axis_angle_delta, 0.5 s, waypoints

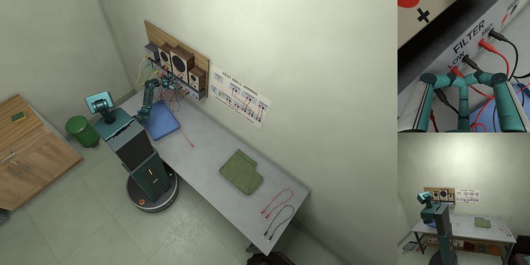R 175 -622 290, -40 -61 -69, -31 79 -52, 0, tips 0 -5 134, 9 5 139, -9 5 138. Base. Camera -827 156 1620, 36 -37 -86, -73 -68 0

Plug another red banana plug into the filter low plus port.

position: 0.0 0.3 -0.1; rotation: -0.61 -0.25 0.75 0.3; gripper: 1.7; thumb: 0.0 1.5 -1.3; index: -2.7 -1.5 -2.9; middle: 2.6 -1.5 -2.9
base: 0.0 0.0 -0.1
